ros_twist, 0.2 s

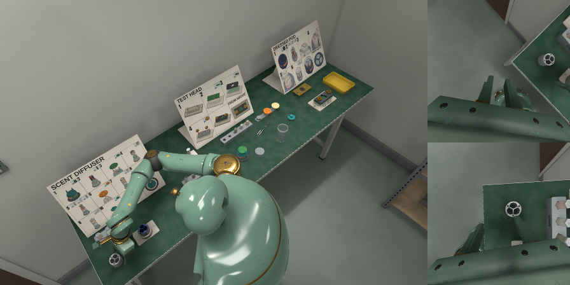R 483 60 959, 19 30 -93, 83 -56 -1, 66. L 465 263 1004, 34 -7 -94, -21 -98 0, 24. Base. Camera 22 331 2090, 11 -60 -79, -99 -11 -6

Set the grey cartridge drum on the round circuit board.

right_twist: {linear: {x: 0.056, y: -0.007, z: -0.057}, angular: {x: 0.00, y: 0.00, z: -0.09}}
right_gripper: {position: 0.066}
left_twist: {linear: {x: 0.000, y: 0.000, z: 0.000}, angular: {x: 0.00, y: 0.00, z: 0.00}}
left_gripper: {position: 0.024}
cmd_vel: {linear: {x: 0.000, y: 0.000}, angular: {z: 0.00}}
